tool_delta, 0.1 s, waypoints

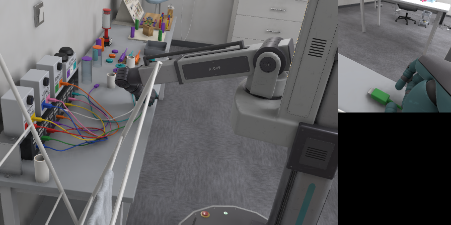R -24 855 1653, -4 87 50, 100 0 9, 9, tips 18 28 104, 18 67 105, 7 36 87, -9 31 79, -18 32 70. Base. Camera 874, 5 48 88, 99 -10 0

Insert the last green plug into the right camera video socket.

R509501515501500499500t500500500i500500500m500500499r501501499l500500500 B500500500
